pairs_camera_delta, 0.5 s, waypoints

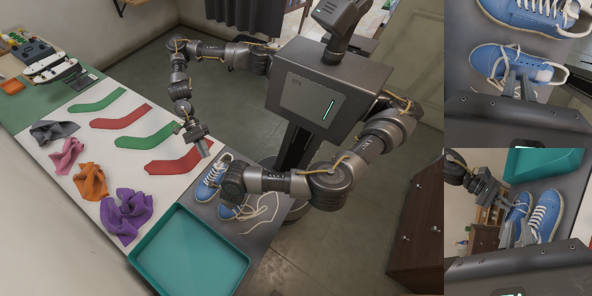R -70 28 870, 42 91 0, -75 34 56, 14. L 56 194 853, 9 27 96, 55 -81 18, 12. Base. Camera 920, -4 -56 -83

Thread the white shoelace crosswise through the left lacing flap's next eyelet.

R: position x=+0 y=+0 z=+0 rotation rx=+0.0 ry=-0.1 rz=+0.0 | L: position x=+3 y=+4 z=+9 rotation rx=-0.2 ry=+0.3 rz=-0.2 | base forward=+0 left=+0 turn_left=+0.0
